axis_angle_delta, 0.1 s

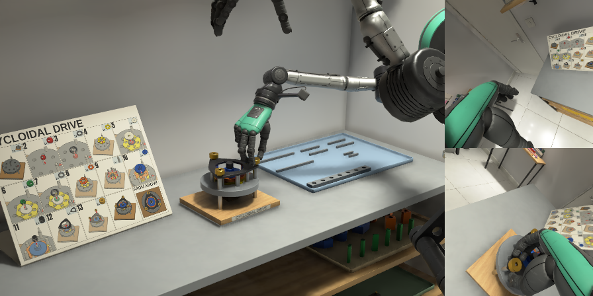R 492 -325 934, 1 -1 -100, 63 77 0, 29, tips 15 25 124, 23 69 126, 6 68 125, -10 41 62, -22 39 59. L 540 187 1366, 0 1 -100, -100 0 0, 96, tips 15 12 123, 21 -106 124, 4 -106 125, -13 -107 122, -28 -104 102. Base. Camera 624 1385 1572, -3 -94 -34, -100 3 0

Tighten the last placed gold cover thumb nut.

right position: 0.1 0.0 0.0; rotation: 0.00 0.00 1.00 27.5; gripper: 2.9; thumb: 0.0 0.0 0.0; index: 0.0 -0.1 0.0; middle: 0.0 0.0 0.0; ring: 0.0 0.0 0.2; little: 0.0 0.0 0.1
left position: 0.0 0.0 0.0
base: 0.0 0.0 0.0
